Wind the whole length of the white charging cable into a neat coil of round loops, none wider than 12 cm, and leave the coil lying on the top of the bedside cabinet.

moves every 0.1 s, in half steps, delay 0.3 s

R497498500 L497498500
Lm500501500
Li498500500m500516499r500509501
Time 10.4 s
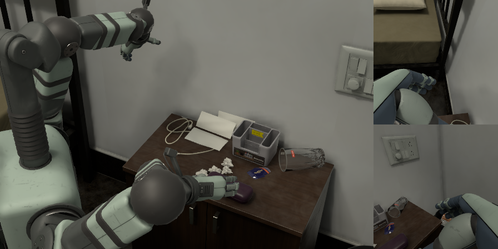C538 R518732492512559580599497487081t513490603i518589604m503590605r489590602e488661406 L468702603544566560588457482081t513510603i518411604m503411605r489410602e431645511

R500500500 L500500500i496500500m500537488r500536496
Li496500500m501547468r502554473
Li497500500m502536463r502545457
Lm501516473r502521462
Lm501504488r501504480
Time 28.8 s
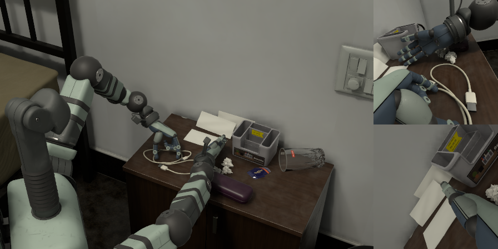C538 R514779590458494590580544541025t546587563i522621581m504629586r485621583e492754472 L484792583501583444400500497036t513494605i513427606m505463562r492466555e429707575

R499456496r494502496e498460501 L500452497r500501500e501458502
R498448497r504501499e500454500 L498448497e500456500
R499448498r507500501e498456501 L499450498e500458500
R499458498r507498503e497464502 L499460498e501464504
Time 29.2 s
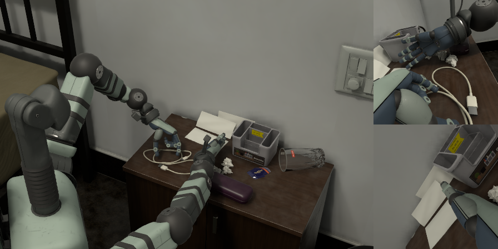C538 R514775590457494590579545541025t546587563i522621581m504629586r477622580e492748471 L485787584501583444400500497036t513494605i513427605m505463563r492466555e429701575

R499474498e495476503 L499476498e505476507
Rr502499501
hold
hold
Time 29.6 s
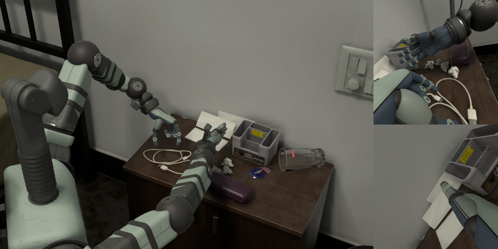C538 R514765590457494590579546541025t546587563i522621581m504629586r484622581e492739471 L485777584501583444400500497036t513494605i513427605m505463563r492466555e429692575

hold
hold
hold
Lt500504500i500496501
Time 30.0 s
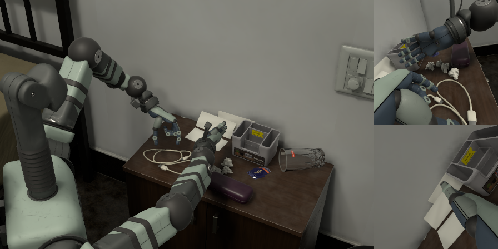C538 R514765590457494590579546541025t546587563i522621581m504629586r485621582e492739471 L485777584501583444400500497036t513494605i513427605m505463563r492466555e430692575

Lt500509500i500491500
Lt500512500i500487499
Lt500513499i500491499
hold
Li500497499
hold
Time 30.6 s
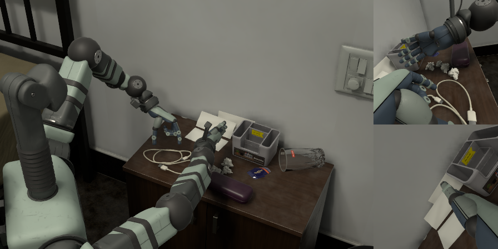C538 R514765590457494590579546541025t546587563i522621581m504629586r485622582e492739471 L485777584501583444400500497052t513504605i512416605m505463563r492466555e430692575

hold
R496496483 L500500497500494500500t499499500i500499500
R493492469 L503502493500488500500t499496501i500502501
R491486445 L504502488500482500500t500497501
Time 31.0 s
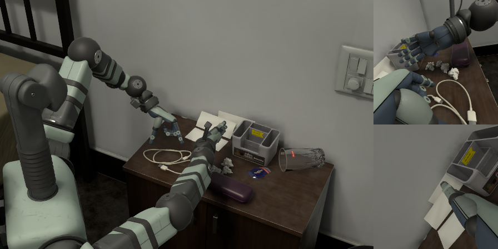C538 R514765590457494590579546541025t546587563i522621581m504629586r485622582e492739471 L485777584501583444400500497060t513510603i512413604m505463563r492466555e430692575

R488484428 L503506483500476500500t500495501i500501500
R495486416 L505508482500472500500i500503501
R499490415 L506508484499470498500t500496501
R504492414 L506508484499470498500t500493501i500506501m500500498r500499498
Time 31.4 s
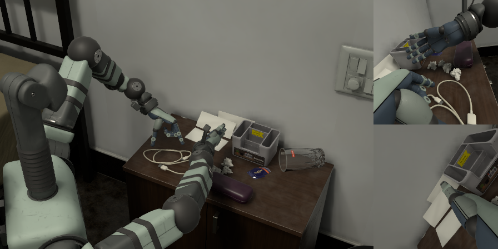C538 R513764584458494590579546540025t546587563i522621581m504629586r485622582e498734465 L485778582506583444401500489056t512508604i512414605m505463563r492466555e430690574

R507494412 L505508482500470500500t500498499i500500499m500500499r500499500
R509496415 L506508481500470500500t500497496i500501498r500500501
R508494421 L506508481500470500500t500498494i500502494m500500501
R505494441 L505508482500470500500t500497494i500504494
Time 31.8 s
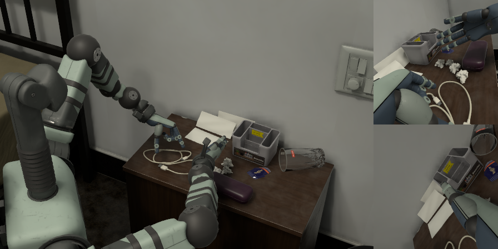C538 R513761563458494591579546540025t546587563i522621581m504629586r485622582e508725443 L487780579520582447407500464047t513501605i513420606m505463562r492466554e431686569

R503498462 L505508482500470500500t500496494i500505493
R502498482 L505510482500470500500t500495493i500504494
L505510482500470500500t500495493i500505493
R499498498 L506508481500470500500t500495494i500504494
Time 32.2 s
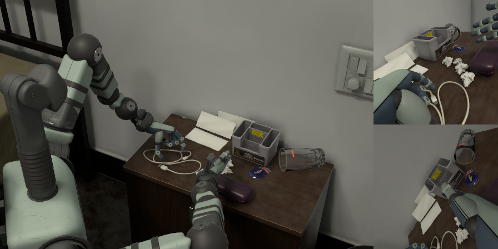C538 R515761548458494590579546540025t546587563i522621581m504629586r485622582e510723431 L489782575532582453417500444041t513497599i513424600m505463562r492466556e433684565

L506508481500470500500t500496497i500505496
L505510479500468500500t500495498i500504498
L506510481500470500500t501494500i501506500
L506510481500470500500t501494500
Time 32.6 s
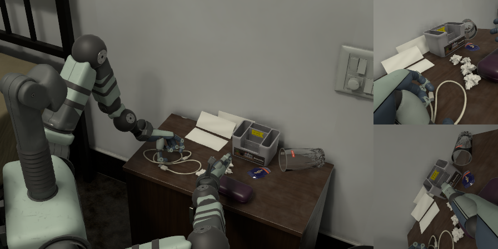C538 R515761547458494590579546540025t546587563i522621581m504629586r485622582e510722431 L491784572542582462432500426032t513491591i513430592m505463562r492466556e439682559

L506510481500470500500t501494500i501505500
L503510481500470500500t501493500i501505500
L505508482499472498500t500498500i500505500
L504506485499478498500t500496500i500505500
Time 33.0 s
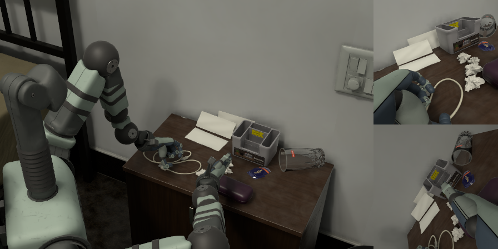C538 R515761547458494590579546540025t546587563i522621581m504629586r485622582e510722431 L493787568550582472451500413022t514485591i514436592m505463562r492466556e450682544

L501502492500486500500t500501500i500504500e525514438
L500500497500492500500t500498500
Lt500498500
Lt500500499i500502499r500500499
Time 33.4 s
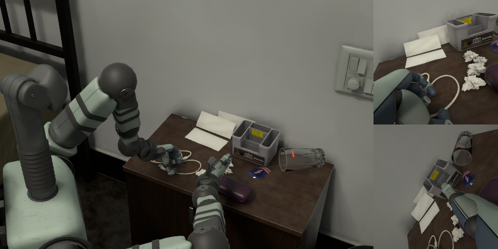C538 R515761547458494590579546540025t546587563i522621581m504629586r485622582e510722431 L494789565554582481467500406014t514480591i514442592m505463562r492466556e459685525

Lt500498499i501505499m500500498r500500498
Lt500499500i500501500m500501500r500500499
Lt500498500i500501500m500500499
Li499498500m500500501r500500501
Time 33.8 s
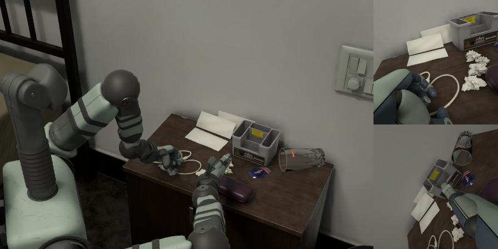C538 R515761547458494590579546540025t546587563i522621581m504629586r485622582e511722431 L494789565555582483469500405012t514479590i514444591m505463562r492466555e460686523

R497498500 Li500498500
hold
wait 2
L500506500e502504513
L498514501e506508523
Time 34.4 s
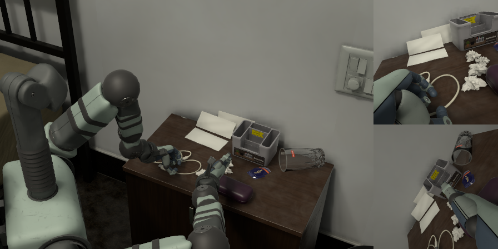C538 R515761547458494590579546540025t546587563i522621581m504629586r485622582e511722431 L494789565555582483469500405010t514476590i515444591m505464562r492466555e460686523

L498520501e512514524
L500520500e515518521
L500518500e515518514
L500516500e515518507
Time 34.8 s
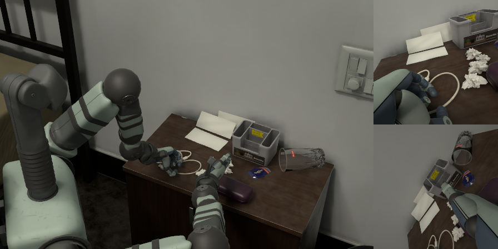C538 R515761547458494590579546540025t546587563i522621581m504629586r485622582e510722431 L494791565555582483469500405010t514476590i515444591m505464562r492466555e460686526

L500512500e511514502
L499508498e507510500
Le506508501
hold
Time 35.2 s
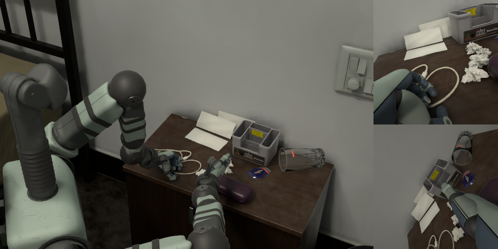C538 R515761547458494590579546540025t546587563i522621581m504629586r485622582e510722431 L495795565555582483469500405010t514476590i515444591m505464562r492466555e464690529

hold
Lt500501501
Lt500499501i500501501
Lt500496500i500505500
hold
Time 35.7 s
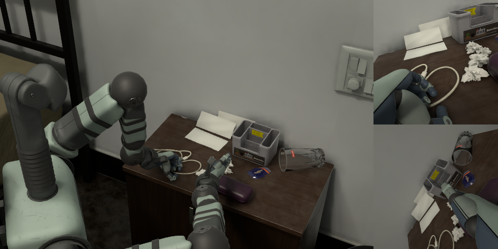C538 R515761547458494590579546540025t546587563i522621581m504629586r485622582e511722431 L494795565555582483469501405010t514476590i515444591m505464562r492466555e464691529

Li500505500
Li501505500
Lt500499500i501505500
Lt500498500i501505500
Lt500498500i500505500
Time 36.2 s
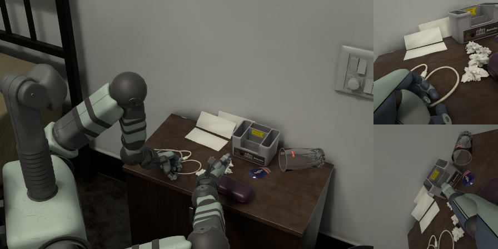C538 R515761547458494590579546540025t546587563i522621581m504629586r485622582e510722431 L494795565555582483469501405004t515473590i515449592m505464562r492466555e464691529

Lt500497501i500505500
Lt500496500i501505499
Lt500496500i501505499
Lt500496500i501504499
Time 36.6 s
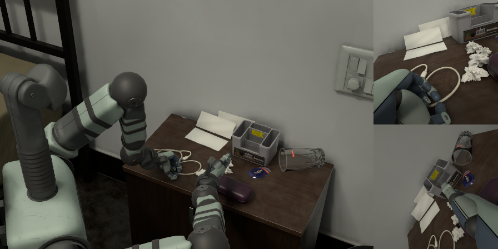C538 R515761547458494590579546540025t546587563i522621581m504629586r485622582e510722431 L494795565555582483469501405000t515471590i516455592m505464562r492466555e464691528

Lt499496500
Lt499499499i500502499
Lt499496498i500504497m500500499r500500499
Lt500496497i501505496m500500497r500500497
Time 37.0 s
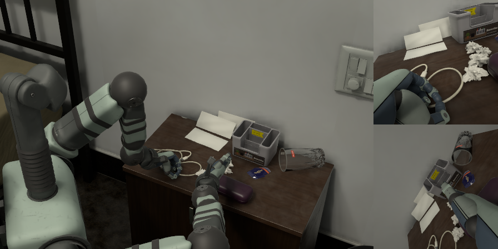C538 R515761547458494590579546540025t546587563i522621581m504629586r485622582e510722431 L494795565555582483469501405000t515469591i517458592m505464562r492466555e464691529

L496500501i501505497
L492496503m500500497
L491488504m500500497r500500498
L492482503499500498500t499496498r500500498
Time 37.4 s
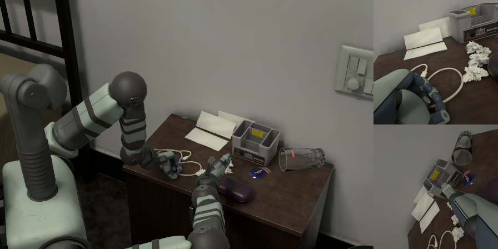C538 R515761547458494590579546540025t546587563i522621581m504629586r485622582e510722431 L494795565554582483469501405000t516469591i518458592m505463560r492466553e464690529

L494482502t499497499i500503498m500500498
L496484501r500499499
hold
L497496500
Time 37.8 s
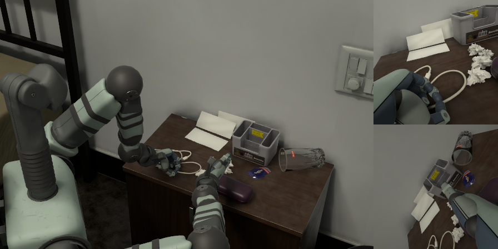C538 R515761547458494590579546540025t546587563i522621581m504629586r485622582e510722431 L493793566555582482469500405000t516469591i517458592m505463557r492466551e461688532

Lm500500501
hold
L500498500
L500496500497498500500
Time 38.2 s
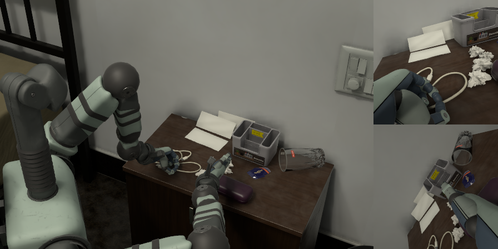C538 R515761547458494590579546540025t546587563i522621581m504629586r485622582e510722431 L492792566555582482469500405000t515469591i517458592m505463556r492465550e459686532

L500496500493496500500
L500494500484494501500
L500492500475492503500
L500490500469490505500
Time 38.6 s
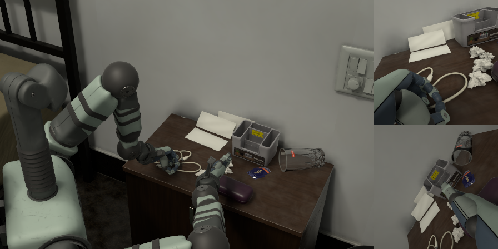C538 R515761547458494590579546540025t546587563i522621581m504629586r485622582e510722431 L492791566555581481471497404000t515469591i517458592m505463557r492465550e458685533

L500490497466488504500
L500490497468488503500
L500490500468488503500e474492526
L500492500466490504500
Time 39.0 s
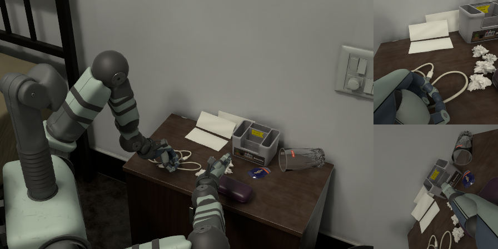C538 R515761547458494590579546540025t546587563i522621581m504629586r485622582e510722431 L493789566555577468478476405000t515469591i517458592m505463557r492465550e450681540

L499492498466490504500
L500490497468488503500
L499490498468488503500
L500492500468488503500
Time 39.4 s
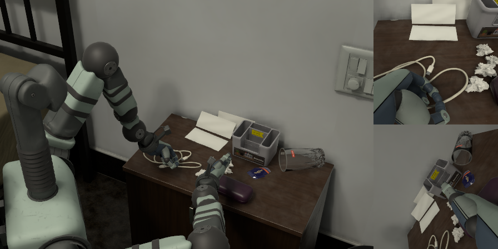C538 R515761547458494590579546540025t546587563i522621581m504629586r485622582e510722431 L493788565556570455486455412000t515469591i517458592m505463557r492465550e446679545

L500492500466488504500
L499490498468488503500
L497490500468488500500
L495490503467490498500
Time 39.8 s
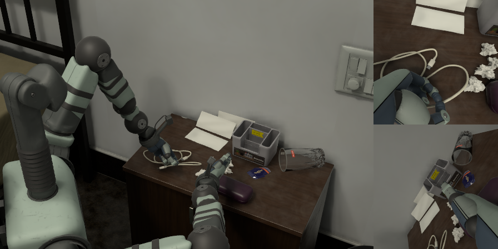C538 R515761547458494590579546540025t546587563i522621581m504629586r485622582e510722431 L493786565560558445495434425000t515469591i517458592m505463557r492465550e440679552

L495488506466490497500
L492488506466490497500
L492488506466490497500
L492488506468488496500
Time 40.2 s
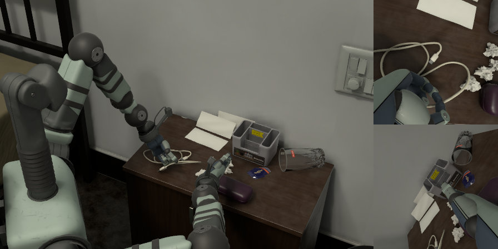C538 R515761547458494590579546540025t546587563i522621581m504629586r485622582e510722431 L493784565565543437501417444000t515469591i517458592m505463557r492465550e434680560

L492488506468488496500
L490490507466490497500
L492490506468490496500
L492488506468488496500
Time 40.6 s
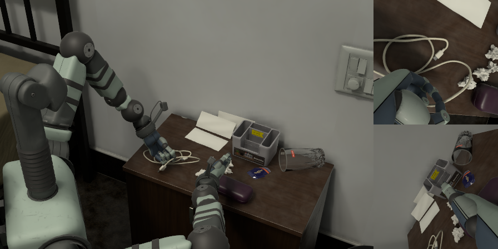C538 R515761547458494590579546540025t546587563i522621581m504629586r485622582e510722431 L491781566571525434502406467000t515469591i517458592m505463557r492465550e426684569

L491490509468488496500
L490492510467488494500e476536532
L490496514468486493500e488536528
L490498514468486493500e483538529
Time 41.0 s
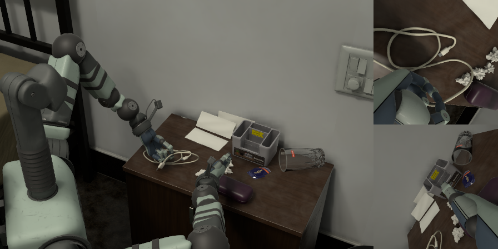C538 R515761547458494590579546540025t546587563i522621581m504629586r485622582e510722431 L489778568578504437501400495000t515469591i517458592m505463557r492465550e417692579

L489498515469486495500e479538527
L490498517469484495500e483538524
L490496517468484493500e482540523
L489496515470484492500e479542522
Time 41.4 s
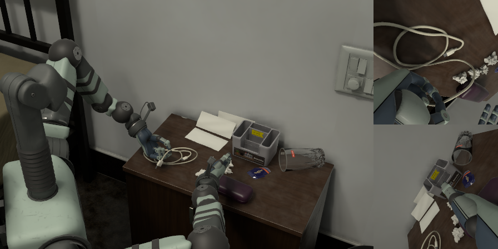C538 R515761547458494590579546540025t546587563i522621581m504629586r485622582e510722431 L488777572583487446496402517000t515469591i517458592m505463557r492465550e414698584

L491498516470484492500e483544521
L493500517470484492500e482544520
L493502517471482493500
L494500519471482493500
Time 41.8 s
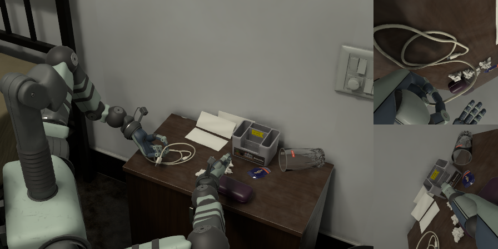C538 R515761547458494590579546540025t546587563i522621581m504629586r485622582e510722431 L486776576588472461488408538000t515469591i517458592m505463557r492465550e409706589

L495500518471482493500
L495500513477486494500e489532508
L496500508485490496500e501518504
L498498504492494499500e502510503
